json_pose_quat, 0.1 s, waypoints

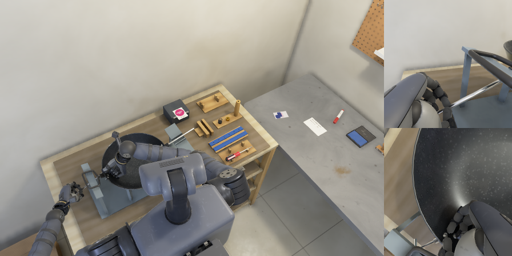R 545 120 178, 10 87 -48, 18 -49 -85, 2, tips 18 34 106, 18 59 107, 6 43 71, -10 41 64, -21 40 58. L 563 243 102, 19 -64 -74, -98 -6 -20, 0, tips 17 -39 105, 19 -53 107, 7 -45 63, -10 -43 56, -22 -41 51. Base. Camera -297 180 1478, 53 -33 -78, -51 -86 2
{"right": {"position": [0.545, 0.120, 0.178], "rotation": [0.501, -0.859, -0.052, -0.090], "gripper": 0.002, "thumb": [0.018, 0.034, 0.106], "index": [0.018, 0.059, 0.107], "middle": [0.006, 0.043, 0.071], "ring": [-0.010, 0.041, 0.064], "little": [-0.021, 0.040, 0.058]}, "left": {"position": [0.563, 0.243, 0.102], "rotation": [0.170, 0.656, -0.664, 0.317], "gripper": 0.000, "thumb": [0.017, -0.039, 0.105], "index": [0.019, -0.053, 0.107], "middle": [0.007, -0.045, 0.063], "ring": [-0.010, -0.043, 0.056], "little": [-0.022, -0.041, 0.051]}, "base": [0.000, 0.000, 0.000]}

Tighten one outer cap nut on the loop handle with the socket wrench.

{"right": {"position": [0.545, 0.120, 0.176], "rotation": [0.494, -0.854, -0.105, -0.124], "gripper": 0.005, "thumb": [0.017, 0.033, 0.107], "index": [0.017, 0.063, 0.109], "middle": [0.006, 0.043, 0.073], "ring": [-0.010, 0.041, 0.066], "little": [-0.021, 0.040, 0.059]}, "left": {"position": [0.561, 0.244, 0.102], "rotation": [0.222, 0.654, -0.677, 0.254], "gripper": 0.001, "thumb": [0.024, -0.065, 0.085], "index": [0.027, -0.026, 0.079], "ring": [-0.011, -0.042, 0.056], "little": [-0.021, -0.041, 0.052]}}
